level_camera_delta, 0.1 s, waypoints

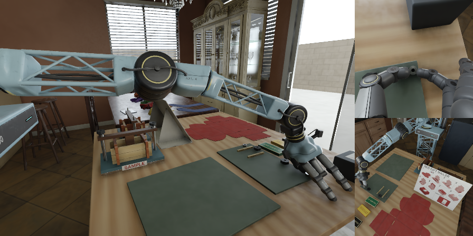R 492 422 594, 44 90 5, 17 -3 -98, 14, tips 0 -22 158, 30 113 166, 0 16 160, -30 116 164. Base. Camera 439, -1 29 96, 100 4 0

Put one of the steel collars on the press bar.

R500500500499499500486t500502499i500495503m500495498r500493504 B500500500
